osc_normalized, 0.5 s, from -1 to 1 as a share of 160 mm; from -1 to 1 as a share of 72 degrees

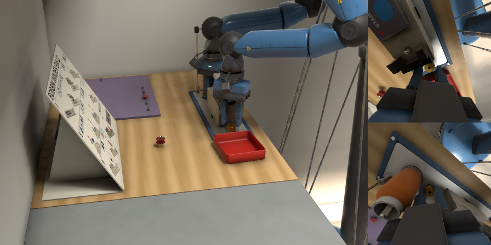R 389 57 856, 0 0 -100, -100 3 0, 25. L 230 231 866, 0 0 -100, -99 -10 0, 34. Base. Camera -413 1462 1480, 50 -76 -41, -84 -54 -3

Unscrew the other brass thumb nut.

[0.000, 0.000, 0.000, 0.000, 0.000, 0.000, 1.00, -0.002, 0.001, -0.054, 0.000, 0.002, -0.086, 1.00, 0.000, 0.000, 0.000]
